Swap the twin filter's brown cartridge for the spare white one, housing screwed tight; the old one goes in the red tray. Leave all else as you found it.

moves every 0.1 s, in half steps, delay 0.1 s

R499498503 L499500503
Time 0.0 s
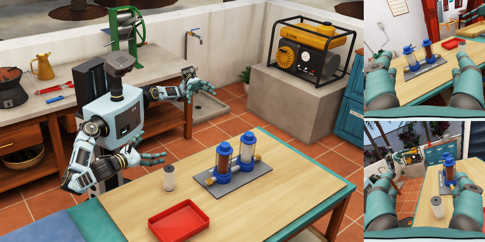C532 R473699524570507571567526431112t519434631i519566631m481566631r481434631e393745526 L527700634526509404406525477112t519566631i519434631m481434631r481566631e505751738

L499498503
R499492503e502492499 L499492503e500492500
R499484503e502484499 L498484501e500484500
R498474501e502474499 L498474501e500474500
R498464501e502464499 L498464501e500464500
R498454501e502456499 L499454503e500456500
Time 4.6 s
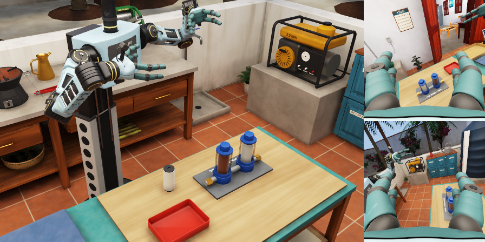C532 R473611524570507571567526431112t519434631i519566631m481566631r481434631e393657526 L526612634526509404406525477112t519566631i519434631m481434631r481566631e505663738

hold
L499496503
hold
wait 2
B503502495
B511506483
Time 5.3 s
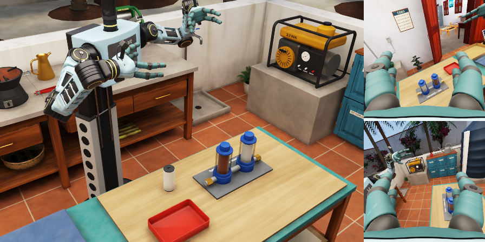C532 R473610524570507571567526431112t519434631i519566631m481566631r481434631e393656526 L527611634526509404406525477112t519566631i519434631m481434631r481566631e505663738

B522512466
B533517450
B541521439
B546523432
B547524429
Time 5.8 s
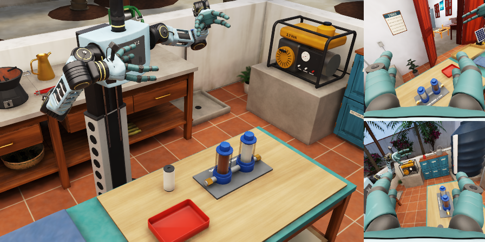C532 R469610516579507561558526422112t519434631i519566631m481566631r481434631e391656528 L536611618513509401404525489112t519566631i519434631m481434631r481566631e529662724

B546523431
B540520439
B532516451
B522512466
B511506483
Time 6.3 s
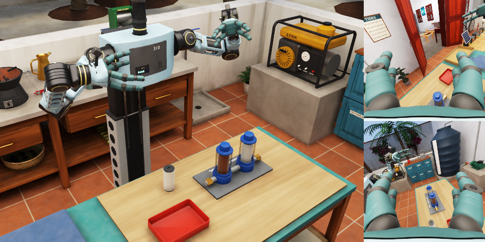C532 R463610502591507541538526411112t519434631i519566631m481566631r481434631e387656532 L551611586490509401404525512112t519566631i519434631m481434631r481566631e566663691

hold
hold
R493498504
hold
hold
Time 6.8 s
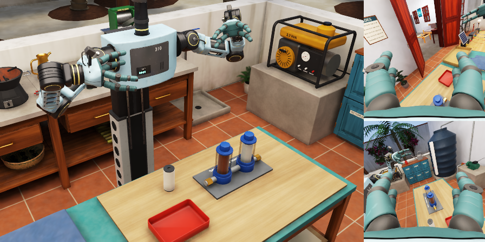C532 R459610501592507539536526410112t519434631i519566631m481566631r481434631e386656533 L550611583487509401404525514112t519566631i519434631m481434631r481566631e570663687

hold
hold
hold
hold
hold
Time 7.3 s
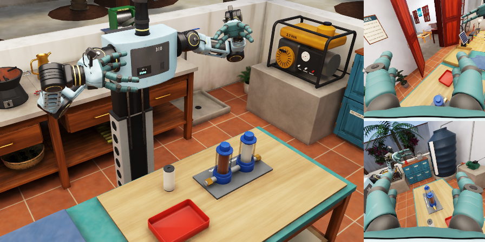C532 R460610501592507539536526410112t519434631i519566631m481566631r481434631e387656533 L551611582487509401404525514112t519566631i519434631m481434631r481566631e570663687

hold
hold
hold
R502504506506500504500t500509500i500491500m500491500r500509500 L498508501503500497500t500490500i500510500m500510500r500490500
R505512509512502511500t500512500i500488500m500488500r500512500 L497518497508500493500t500488500i500512500m500512500r500488500
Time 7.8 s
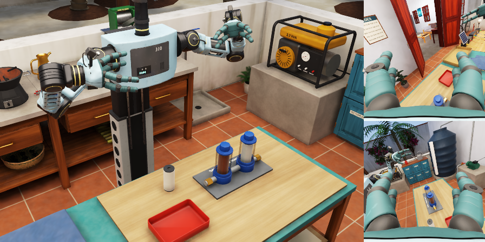C532 R460610501592507539536526410112t519434631i519566631m481566631r481434631e387656533 L551611582487509401404525514112t519566631i519434631m481434631r481566631e570662687

R513526513525506523500t500511500 L498538488516502486500t500489500i500512500m500512500r500488500
R520540516537510536500t500511499i500490499m500490499r500510499 L498556482525504479500t500489500i500511500m500511500r500489500
R528558520554514548500t500511500i500489500m500489500r500511500 L497580472536506469500t500489500i500511500m500511500r500489500
R536572526566520558500t500511500i500489500m500489500r500511500 L497598465545508464500t500489500i500511500m500511500r500489500e515428501
R539582529575528566500t500512500i500488500m500488500r500512500 L499614460552512460500t500489500i500511500m500511500r500489500e523458461
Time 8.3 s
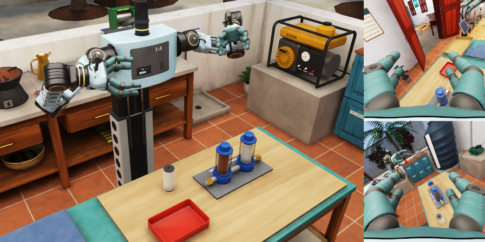C532 R464617503592517536523552418080t519453631i519549631m481549631r481451631e382656535 L550621578487525404409535521080t519547631i519451631m481451631r481549631e572654689

R542588530578534569500t500511500i500489500m500489500r500511500 L501624458557516456500t500489500i500511500m500511500r500489500
R544590532580540568500t500503500i500495500m500495500r500505500 L498630454559520455500t500500499i500501500m500501500r500499500
R544592532578546569500t500517498i500474496m500474496r500526496 L494632451561524456500t500490498i500517498m500517498r500483498
R544592532577552567500t500503500i500495500m500495500r500505500 L492630450562526458500t500497500i500504500m500504500r500496500
R542590532575558566500t500519496i500473494m500473494r500527494 L492630450561528461500i500505500m500505500r500495500
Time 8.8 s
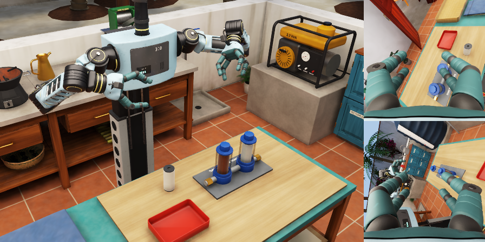C532 R472634508587539531479585452056t519464631i519536631m481536631r481464631e378653537 L551644570489558419423546544061t519538631i519461631m481461631r481539631e576655675

R543590534573564562500t500494501i500507501m500507501r500493501 L492630452561532463500
R543590534570568559500 L494630451561534467500i500499500m500499500r500501500
R545590534568574558500i500514502m500514502r500486502 L494632451561536469500
R547590533564578554500 L494632449561536474500
R547590533559582552500 L494630451559538476500
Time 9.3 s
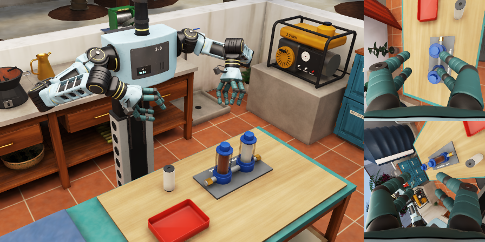C532 R481653514576561521436575514049t519467631i519531631m481531631r481469631e378651536 L550671560493588453447537576052t519534631i519466631m481466631r481534631e575658651

R547590535556586549500 L495624453557536481500
R545590535553590546500 L495610460550534486500
R545590535550594542500 L495592466542528488500
R547590535545598540500 L496568476531520492500
R547590535542602537500 L497546484522514495500
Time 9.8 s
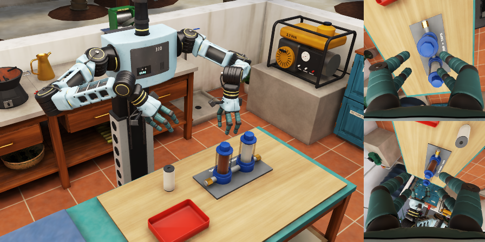C532 R490672519561579508444536575053t519465632i519534631m481534631r481466631e386653533 L549695551498600490471509595052t519534631i519466631m481466631r481534631e567659630

R547590535536606532500 L499526492
R547590535533606529500
R547588535527606525500
R547584533522604522500
R541576529516594518500
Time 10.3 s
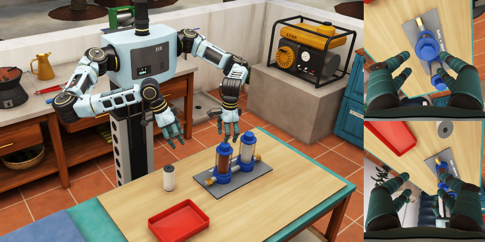C532 R499690525542591494503505600053t519465632i519534631m481534631r481466631e402659529 L549701549500600500478500597052t519534631i519466631m481466631r481534631e563659624

R534564527511582513500
R523548520507562508500
R515532514503544503500
R508518510501524502500
hold
